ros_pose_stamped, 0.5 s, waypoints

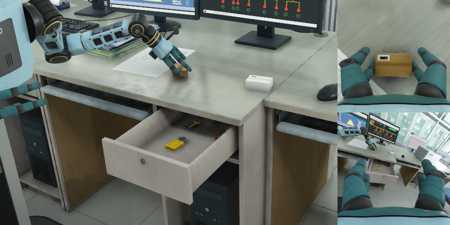R 388 -105 398, 18 98 -7, 92 -14 36, 112, tips 19 -66 131, 19 66 131, -19 66 131, -19 -66 131. L 275 652 168, 46 44 -77, 69 -72 0, 98, tips 19 57 131, 19 -57 131, -19 -46 133, -19 45 133. Camera 1237 -691 841, -54 70 -46, 81 58 -7
right_pose: {position: {x: 0.3876, y: -0.1048, z: 0.3983}, orientation: {x: -0.467, y: -0.564, z: -0.595, w: 0.332}}
right_gripper: {position: 0.1117}
right_thumb: {thumb_x: 0.0186, thumb_y: -0.0658, thumb_z: 0.1312}
right_index: {index_x: 0.0186, index_y: 0.0657, index_z: 0.1312}
right_middle: {middle_x: -0.0186, middle_y: 0.0657, middle_z: 0.1312}
right_ring: {ring_x: -0.0186, ring_y: -0.0657, ring_z: 0.1312}
left_pose: {position: {x: 0.2753, y: 0.6524, z: 0.1683}, orientation: {x: -0.873, y: -0.349, z: -0.317, w: 0.128}}
left_gripper: {position: 0.0982}
left_thumb: {thumb_x: 0.0186, thumb_y: 0.0570, thumb_z: 0.1309}
left_index: {index_x: 0.0186, index_y: -0.0574, index_z: 0.1309}
left_middle: {middle_x: -0.0186, middle_y: -0.0457, middle_z: 0.1328}
left_ring: {ring_x: -0.0186, ring_y: 0.0454, ring_z: 0.1328}

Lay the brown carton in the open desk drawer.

right_pose: {position: {x: 0.3876, y: -0.1048, z: 0.3983}, orientation: {x: -0.466, y: -0.564, z: -0.596, w: 0.331}}
left_pose: {position: {x: 0.3232, y: 0.5869, z: 0.2155}, orientation: {x: -0.867, y: -0.363, z: -0.315, w: 0.134}}
left_gripper: {position: 0.0984}
left_thumb: {thumb_x: 0.0186, thumb_y: 0.0573, thumb_z: 0.1309}
left_index: {index_x: 0.0186, index_y: -0.0575, index_z: 0.1307}
left_middle: {middle_x: -0.0186, middle_y: -0.0282, middle_z: 0.1326}
left_ring: {ring_x: -0.0186, ring_y: 0.0278, ring_z: 0.1326}
